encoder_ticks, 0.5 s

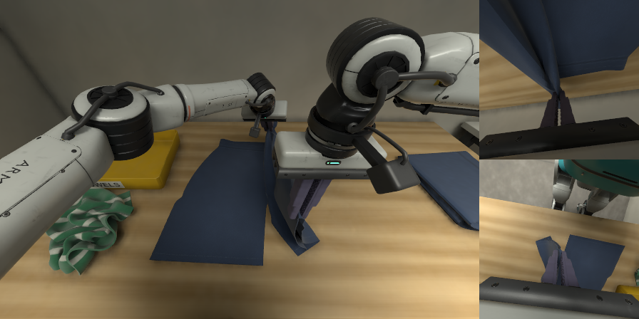R joints 104 32 -87 119 -74 91 -99, 344 -83 997, -1 3 -100, -11 99 3, 9. L joints 90 -4 -104 42 -101 49 -130, 730 -42 912, 58 -18 -80, 13 98 -13, 6. Torso joints 341. Base. Head 6 45. Camera 151 8 1313, 71 7 -70, 10 -100 0
3235,2413,1055,3401,1211,3088,922,9,3076,2004,864,2527,899,2605,566,6,341,0,0,2048,2112,2557

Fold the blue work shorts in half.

3237,2442,1056,3424,1213,3092,945,5,3063,1946,875,2457,912,2602,523,7,341,0,0,2064,2112,2558
